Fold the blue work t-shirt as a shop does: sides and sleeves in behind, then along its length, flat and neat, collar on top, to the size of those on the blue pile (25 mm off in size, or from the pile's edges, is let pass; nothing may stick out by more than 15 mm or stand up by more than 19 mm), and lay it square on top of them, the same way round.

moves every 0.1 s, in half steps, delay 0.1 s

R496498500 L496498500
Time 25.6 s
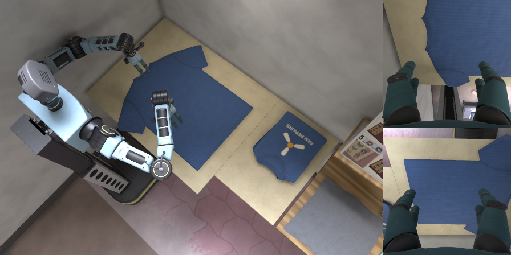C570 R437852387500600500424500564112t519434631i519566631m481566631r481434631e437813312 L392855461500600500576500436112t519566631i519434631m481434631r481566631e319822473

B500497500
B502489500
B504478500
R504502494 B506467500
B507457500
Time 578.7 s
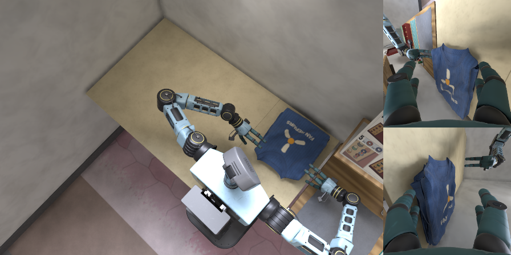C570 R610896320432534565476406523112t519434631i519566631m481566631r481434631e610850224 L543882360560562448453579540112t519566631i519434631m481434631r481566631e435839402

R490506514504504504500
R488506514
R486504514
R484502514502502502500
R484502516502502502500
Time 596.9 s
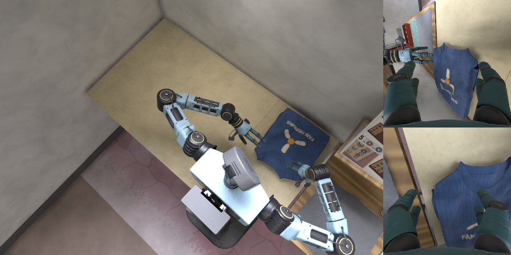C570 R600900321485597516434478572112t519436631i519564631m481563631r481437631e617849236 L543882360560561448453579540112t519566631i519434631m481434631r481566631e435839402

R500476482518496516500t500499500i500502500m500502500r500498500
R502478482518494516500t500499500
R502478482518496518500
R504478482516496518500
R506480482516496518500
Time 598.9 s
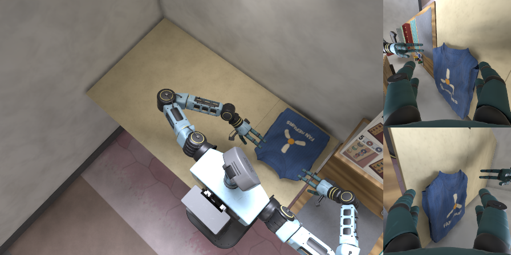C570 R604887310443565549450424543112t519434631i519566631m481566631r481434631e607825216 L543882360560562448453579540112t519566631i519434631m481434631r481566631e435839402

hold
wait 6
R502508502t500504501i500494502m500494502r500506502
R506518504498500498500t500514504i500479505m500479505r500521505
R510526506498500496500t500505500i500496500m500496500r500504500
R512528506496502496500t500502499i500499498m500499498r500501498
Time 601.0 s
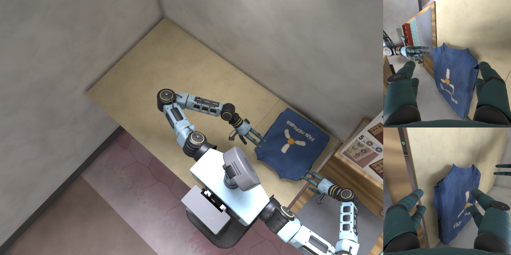C570 R610899313446570547447429546087t519449631i519552631m481551631r481448631e611834221 L543882360560562448453579540112t519566631i519434631m481434631r481566631e435839402

R510526508496500494500t500505500i500495500m500495500r500505500
R510524508496500494500t500505500i500495500r500505500
R512524508496502494500t500505500i500495500m500495500r500505500
R512524508t500505500m500495500
R512524508496500496500t500505500i500495500m500495500r500505500
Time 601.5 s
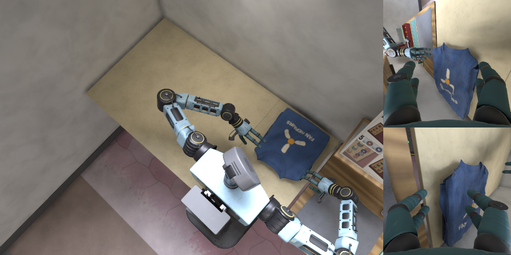C570 R613905314449573545445431548072t519457631i519544631m481544631r481456631e612838223 L543882360560562448453579540112t519566631i519434631m481434631r481566631e435839402

R512524508496500496500t500505500i500495500m500490500r500505500
R512524508496500494500t500505500i500495500m500495500r500505500
R512524508496500494500t500505500i500490500m500495500r500510500
R512524508496500494500t500505500i500495500m500495500r500505500
R512522508496500496500t500505500i500495500m500495500r500505500
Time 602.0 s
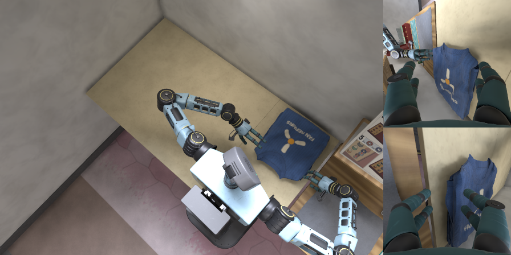C570 R615910316451575543443434550057t519464631i519536631m481536631r481464631e614843226 L543882360560562448453579540112t519566631i519434631m481434631r481566631e435839402

R512522508496500496500t500505500i500495500m500495500r500505500
R510520508496500496500t500505500i500495500m500495500r500505500
R508518506496500494500t500505500i500495500m500495500r500505500
R504514506496500494500t500506499i500492498m500492498r500508498
R502512506t500516495i500476492m500476492r500524492
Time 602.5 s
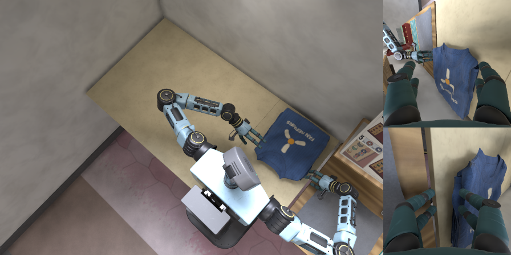C570 R618914318453578541442437551042t519471631i519529631m481529631r481471631e614846229 L543882360560562448453579540112t519566631i519434631m481434631r481566631e435839402

R502510506496500496500t500504499i500493499m500493499r500507499
R500508506496500496500t500511497i500483495m500483495r500517495
R500506504t500494503i500509504m500509504r500490504
R498504502498502496500t500495502i500509503m500509503r500491503
hold
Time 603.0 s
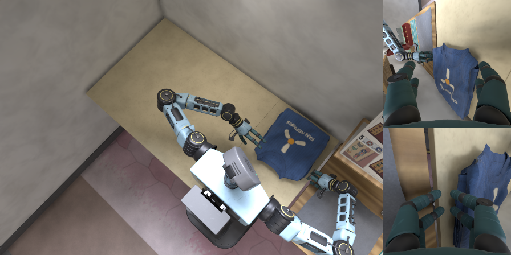C570 R618916319455580539440440553014t519483629i519513628m481513628r481487628e615848230 L543882360560562448453579540112t519566631i519434631m481434631r481566631e435839402

hold
hold
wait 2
R496502502
R492502504t500501500i500498500m500499500r500502500
R490504506i500499500m500499500r500501500
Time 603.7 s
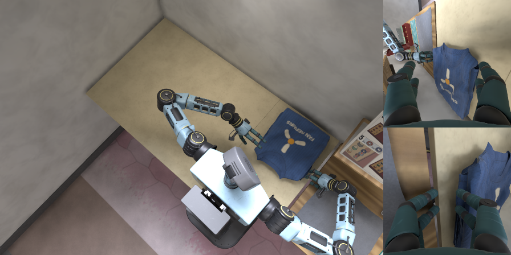C570 R618917319456581539440441554032t519476631i519524631m481524631r481476631e615848230 L543882360560562448453579540112t519566631i519434631m481434631r481566631e435839402

R488502506498500498500i500498500r500502500
R488502506i500501500r500499500
R488500508i500499500m500499500r500501500
R488500508498500498500i500501500m500500501r500499500
R488500508i500499500m500499500r500501500
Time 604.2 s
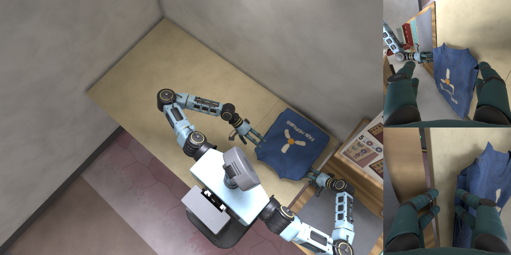C570 R617918321457581538439442554030t519477631i519523631m481523631r481477631e615849231 L543882360560562448453579540112t519566631i519434631m481434631r481566631e435839402

R488500508498500496500t500504499i500494498m500494498r500506498
R488500508498500496500t500501500i500499500m500498500r500501500
R488500508496500496500t500504499i500493498m500493498r500507498
R488500508496500496500t500499501i500502501m500502501r500498501
R488500508496500494500t500503499i500495499m500495499r500505499
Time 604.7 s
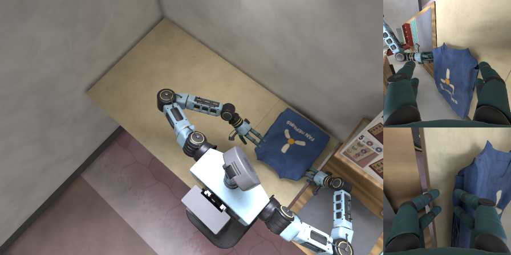C570 R615918322458583537438444555025t519479630i519520630m481519630r481480630e615850232 L543882360560562448453579540112t519566631i519434631m481434631r481566631e435839402

R490500508t500499501i500502501m500502501r500498501
R488500508496498494500t500501501m500502501
R488500508t500499501i500502501m500502501r500498501
R490500506496500496500t500505498i500493498m500493498r500508498
R492498504t500503499i500498500m500499500r500502500
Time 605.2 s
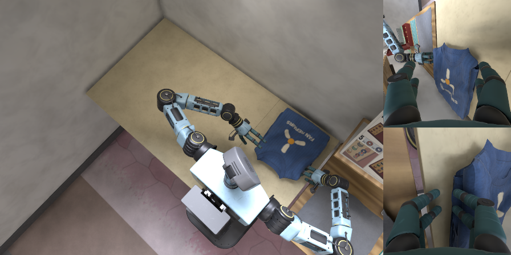C570 R613918324461585535436448556024t519480631i519519631m481518631r481481631e615851234 L543882360560562448453579540112t519566631i519434631m481434631r481566631e435839402

R492498504498500498500t500509497i500489496m500489496r500512496
R492496502498500498500t500502501i500500501m500501501r500500501
R492496504498500498500t500506498i500489496m500489496r500512496
R492496504498500496500t500500502i500502502m500503502r500498502
Rt500506498i500491497m500491497r500510497
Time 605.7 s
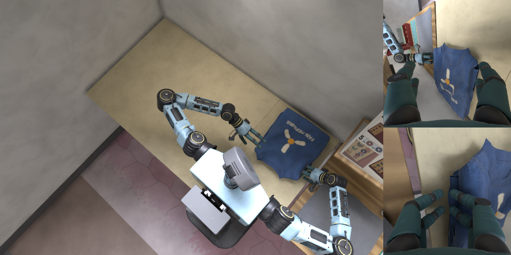C570 R612918325462586533435450557010t519486630i519512629m481511629r481488629e616851234 L543882360560562448453579540112t519566631i519434631m481434631r481566631e435839402

R494498504498500496500t500500502i500504503m500505503r500496503
R494496504494500494500t500505498i500493498m500493498r500508497
R492496504490500490500t500499502i500504503m500504503r500496502
R492494504488500488500t500504498i500494498m500494498r500507497
R492494504488500486500t500499501i500504502m500503502r500497502
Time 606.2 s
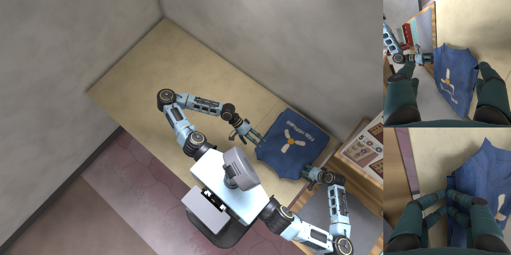C570 R611917326465589531434454559000t519491629i519506629m481507629r481493629e616851235 L543882360560562448453579540112t519566631i519434631m481434631r481566631e435839402

R494494504488500484500t500504499i500494498m500494498r500507498
R494496504488500484500t500501502i500500502m500500502r500501502
R492496504486500484500t500502501m500499502r500502501
R492496504486500484500t500503501i500499502m500499502r500502501
R492496504486500484500t500505500i500497501m500496501r500505500
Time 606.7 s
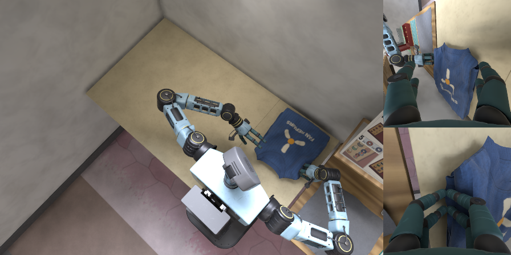C570 R610917326474594523430465562000t519492631i519506630m481507630r481493631e617852239 L543882360560562448453579540112t519566631i519434631m481434631r481566631e435839402

R494496504486500484500t500505500i500496500m500495500
R494496504486500482500t500506500i500495500m500494500r500507500
R494496504484500480500t500505498i500494497m500493497r500507497
R492496504482500478500t500516492i500478488m500478488r500523487
R492496504482500478500t500527483i500463473m500463472r500538472
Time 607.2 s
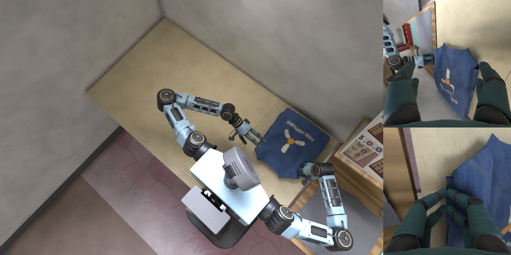C570 R609916327485598513427480565000t519494633i519506632m481505633r481493633e618854244 L543882360560562448453579540112t519566631i519434631m481434631r481566631e435839402

R492496504482500478500t500533475i500455459m500456458r500546458
R494496504480500478500
R494496504480500478500r500545458
R494496504480500478500m500457459
R492498504482500478500
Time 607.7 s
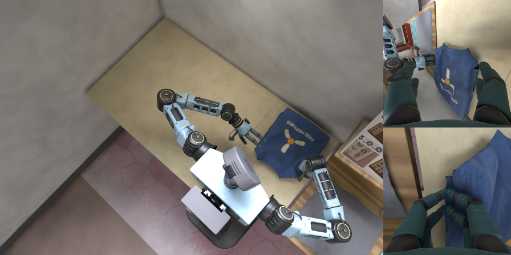C570 R608915328499600501425499566000t519496631i519505632m481503632r481494632e619857252 L543882360560562448453579540112t519566631i519434631m481434631r481566631e435839402

R492498504482500478500
R492498504482500478500
R492498504480500478500
R492498504480500478500
R492498504482500480500
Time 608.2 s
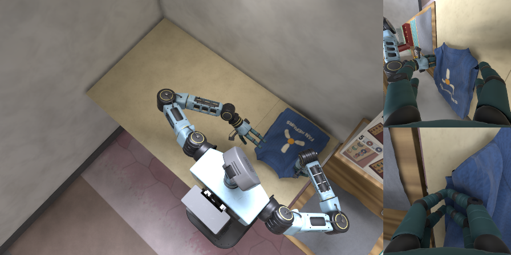C570 R608915328514598488426518565000t519496631i519505632m481503632r481494632e619859261 L543882360560562448453579540112t519566631i519434631m481434631r481566631e435839402

R494498502488500486500
hold
R498500500496500496500
hold
hold
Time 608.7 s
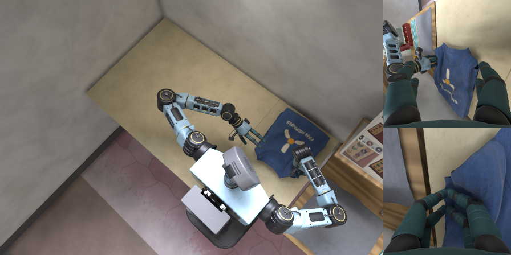C570 R607915329523595480429530563000t519496631i519505632m481503632r481494632e618860267 L543882360560561448453579540112t519566631i519434631m481434631r481566631e435839402

hold
hold
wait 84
R500494496502500500500t500530479i500458463m500459463r500543462e506488498
R500488494502502502500t500527481i500461468m500462468r500540467e510480494
R502482492t500520487i500469478m500470478r500532477
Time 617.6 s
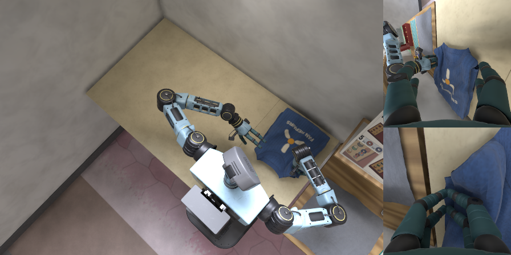C570 R607914329523595480429531563000t519496631i519505632m481503632r481494632e618860267 L543882360560561448453579540112t519566631i519434631m481434631r481566631e435839402

R502480492502504502500t500506495i500487492m500489492r500514491
R502478490502504502500t500495500i500503499m500505499r500497498
R502478490504504504500i500505499m500506499r500496499
R502478486504504504500t500495500i500506500m500507500r500495500
R500480480506504506500t500495500i500506500m500506500r500495500
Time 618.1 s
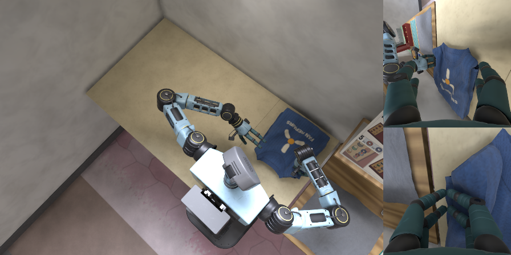C570 R607910327521596481430528565000t519492631i519508631m481508631r481491631e620857265 L543882360560561448453579540112t519566631i519434631m481434631r481566631e435838402

R500480472506506508500t500495500i500505500m500505500r500496500
R500482464508506510500t500495500i500505500m500505500r500495500
R502482460510506510500
R502484458512506510500t500496500i500504500m500504500r500496500
R502486458512506512500r500497500
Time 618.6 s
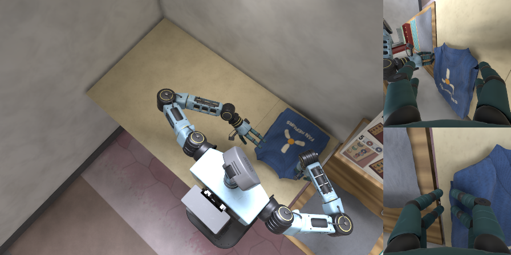C570 R608907322515598486431521569014t519485631i519515631m481515631r481485631e621854257 L543882360560561448453579540112t519566631i519434631m481434631r481566631e435838402

R502488460514504514500t500497500i500504500m500504500r500496500
R502490462518504518500t500498500
R504494466520502522500t500497500i500504500m500504500r500496500
R504496470524500524500
R506496470524500524500t500496500i500504500m500504500r500496500
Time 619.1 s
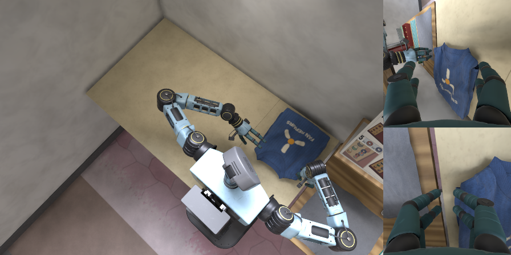C570 R608905315503600497431505572023t519481631i519519631m481520631r481481631e620849243 L543882360560561448453579540112t519566631i519434631m481434631r481566631e435838402

R506498472526500524500
R504498474526500526500t500496500i500504500m500503500r500497500
R504500478526498526500t500498500
R506500484526498524500t500497500i500503500m500503500r500497500
R506502488524496524500
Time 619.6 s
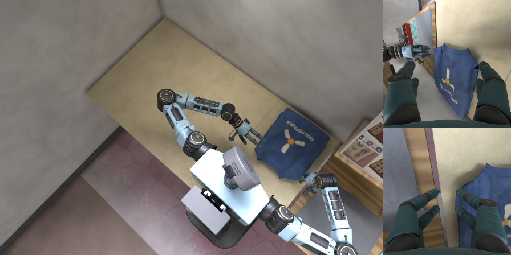C570 R608905310486598514432481571032t519476631i519524631m481523631r481477631e615840228 L543882360560561448453579540112t519566631i519434631m481434631r481566631e435839402

R506502490524496524500t500497500i500503500m500503500r500497500
R506502492524496524500
R504502492524496524500t500497500i500503500m500503500r500497500
R504504492524498524500t500498500
R504504492524498524500t500497500i500503500m500503500r500497500
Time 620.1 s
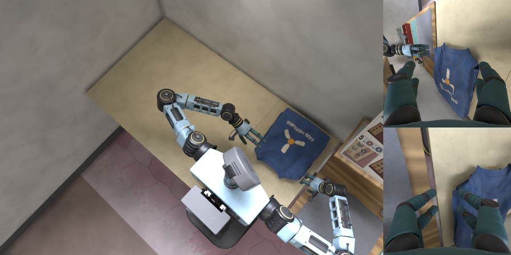C570 R609905309470591528435459564039t519472631i519527631m481527631r481473631e612834222 L543882360560561448453579540112t519566631i519434631m481434631r481566631e435839402

R504504494524496524500
R504504494524496524500t500497500i500503500m500503500r500497500
R502506494524496524500
R502506494522496522500
R502504496516498516500
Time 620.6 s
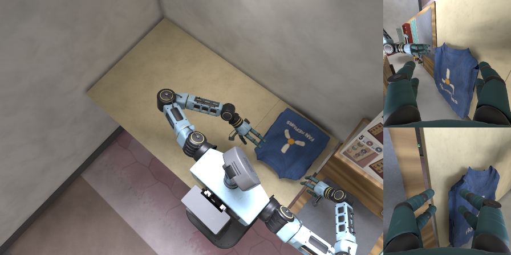C570 R610906308455579541442439554046t519469631i519530631m481530631r481470631e610832219 L543882360560562448453579540112t519566631i519434631m481434631r481566631e435839402

hold
hold
hold
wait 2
R496488502502500502500t500497500i500503500m500503500r500497500
R494478504504500504500t500495500i500506500m500506500r500494500
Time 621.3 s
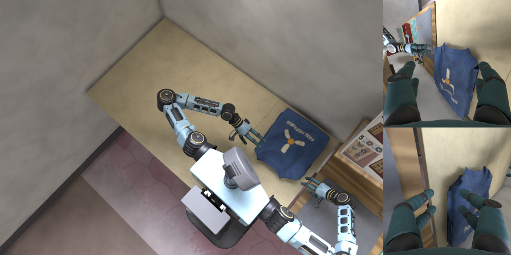C570 R610907308451574545445433550046t519469631i519531631m481531631r481470631e610833219 L543882360560562448453579540112t519566631i519434631m481434631r481566631e435839402

R492470508506500506500
R490468510506500508500t500495500i500505500m500506500r500494500
R488468512508500508500t500496500i500504500m500505500r500495500
R488468514508500508500t500495500i500506500m500506500r500494500
R488470516508500508500t500496500
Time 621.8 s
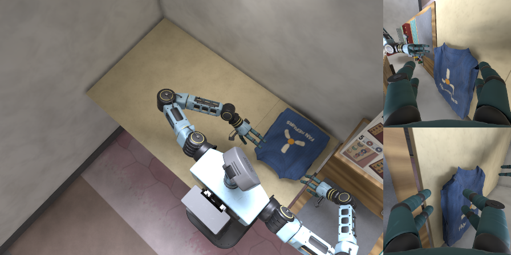C570 R609902310448571548448429548059t519462631i519537631m481537631r481463631e610832219 L543882360560562448453579540112t519566631i519434631m481434631r481566631e435839402

R488470516508500508500t500495500i500506500m500505500r500494500
R488472518508500508500t500496500m500504500
R488474518508500508500t500495500i500506500m500506500r500494500
R488476518508500508500t500496500
R488476518508500508500t500494500i500506500m500506500r500494500
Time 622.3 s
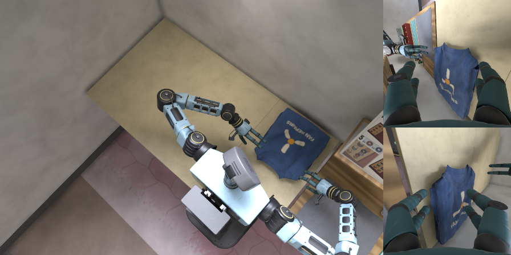C570 R607896313444565551452424544072t519456631i519544631m481544631r481456631e610832219 L543882360560562448453579540112t519566631i519434631m481434631r481566631e435839402

R488478520508500508500t500496500
R488478522508500510500t500495500i500506500m500506500r500494500
R488478526508500510500i500504500m500504500
R488478530510502510500t500495500i500506500m500506500r500495500
R486478532510502510500t500496500
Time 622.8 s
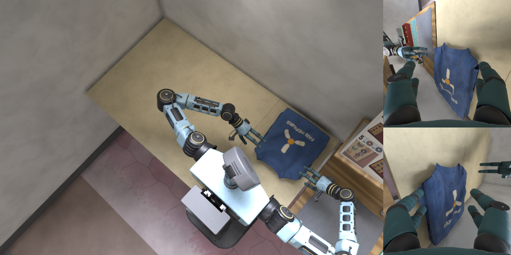C570 R605892317440559554457419540086t519449631i519551631m481551631r481449632e611833220 L543882360560562448453579540112t519566631i519434631m481434631r481566631e435839402

R486480534510504510500t500494500i500506500m500506500r500495500
R486480534510504510500t500496500i500504500
R488482534510504510500t500495500i500505500m500505500r500494500
R490484534508502508500
R490486534508502508500t500496500i500504500m500504500r500495500
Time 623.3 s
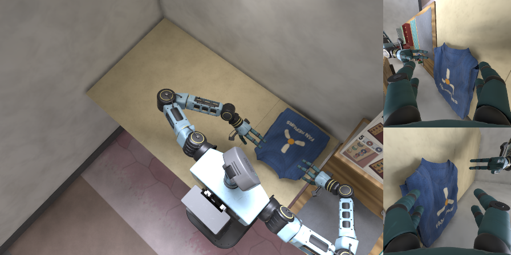C570 R602888324438551559463414535100t519442631i519558631m481558631r481443632e612836223 L543882360560562448453579540112t519566631i519434631m481434631r481566631e435839402

R490488532506502506500
R492492532506502504500t500497500i500503500m500503500r500497500
R492494530504502504500
R494494530504502504500t500497500i500503500m500503500r500497500
R494496530
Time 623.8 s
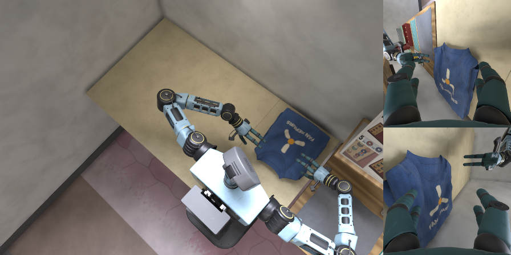C570 R601886331436546562467411532110t519437631i519562631m481563631r481437632e614840226 L543882360560562448453579540112t519566631i519434631m481434631r481566631e435838402

R496496530502504502500t500497500i500503500m500503500r500497500
R496498530502504502500
R498500528t500499500
hold
R498500510
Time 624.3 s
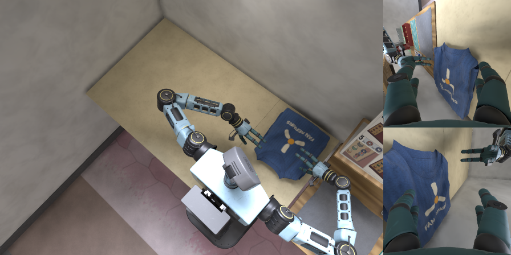C570 R600885337437544564469410531112t519434631i519566631m481566631r481434631e616843230 L543882360560562448453579540112t519566631i519434631m481434631r481566631e435838402

hold
hold
hold
R498506498502500500500
R500512498502500502500
R500516498504500502500
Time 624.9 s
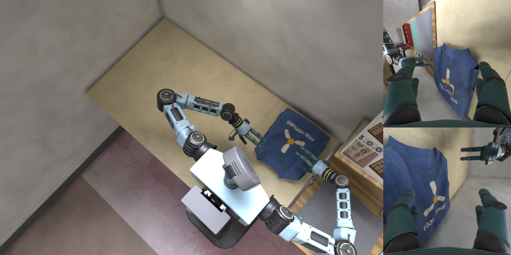C570 R600886338437544564469410531112t519434631i519566631m481566631r481433631e616844231 L543882360560562448453579540112t519566631i519434631m481434631r481566631e435838402

R500518498504500504500
R498518498
R498518498502500502500e502504506
R498518498502500502500
R500518498502500502500
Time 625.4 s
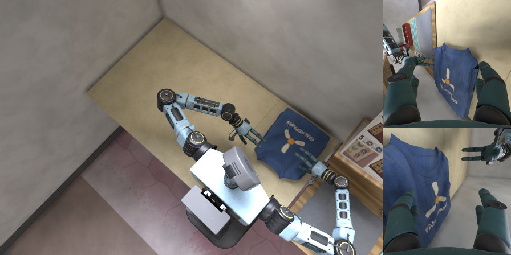C570 R600889338436541565471409529112t519434631i519566631m481566631r481433631e616846231 L543882360560562448453579540112t519566631i519434631m481434631r481566631e435838402

R498518498502500502500
R496516500502500502500
R496516500502500502500
R496516502502500502500
R496516502
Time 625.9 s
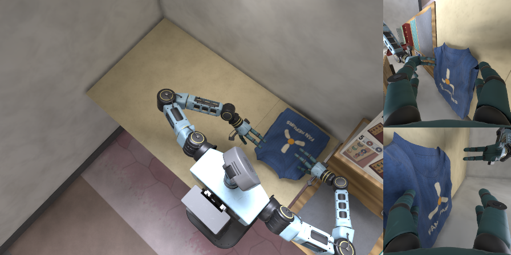C570 R600893338435539565473408528112t519434631i519566631m481566631r481433631e616847232 L543882360560562448453579540112t519566631i519434631m481434631r481566631e435839402

R494516502
R494516502502500500500
R494514502
R494510502
hold
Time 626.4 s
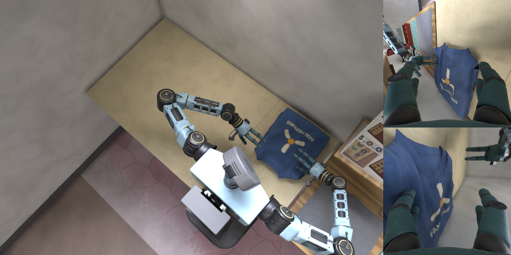C570 R600896339435538566473407527112t519434631i519566631m481566631r481434631e616849233 L543882360560562448453579540112t519566631i519434631m481434631r481566631e435839402

hold
Rr500501499
hold
hold
R498490500
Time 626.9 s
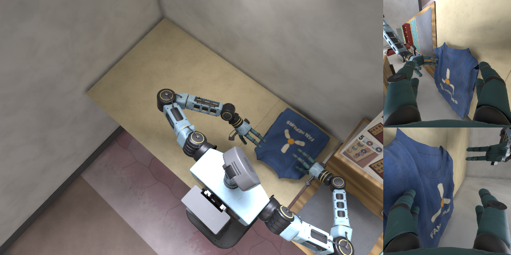C570 R599897339435538566473407527112t519434631i519566631m481566631r481434631e616850233 L543882360560562448453579540112t519566631i519434631m481434631r481566631e435839402

R498480498
R498474498
R498472498
R498472498r500499501
R498474498498500500500
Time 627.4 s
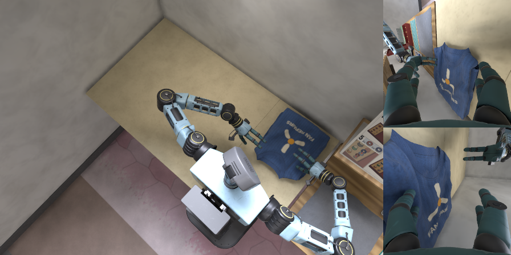C570 R599893339435538566473407527112t519434631i519566631m481566631r481435631e616848233 L543882360560561448453579540112t519566631i519434631m481434631r481566631e435839402

R498476498
R498478498498500498500
R498478494
R498480490498500498500
R500480480496498498500
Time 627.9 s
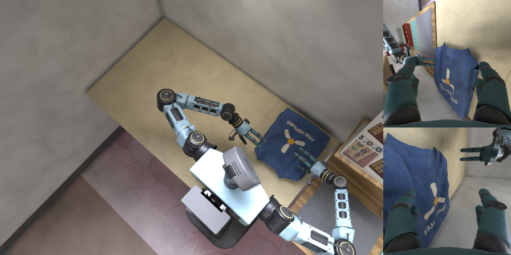C570 R599888339435539566472408528112t519434631i519566631m481566631r481433631e616846232 L543882360560561448453579540112t519566631i519434631m481434631r481566631e435839402

R502482470496496496500
R506482458496496494500
R508484452494494494500
R507486448494494494500
R507488446494494492500
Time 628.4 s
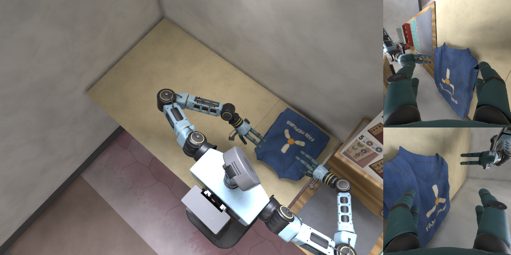C570 R600885332435543563469410530112t519434631i519566631m481566631r481433631e615841227 L543882360560561448453579540112t519566631i519434631m481434631r481566631e435839402

R507492448494494492500
R508496452492494492500
R506498456492496492500
R506500460492496492500
R504500462492496492500
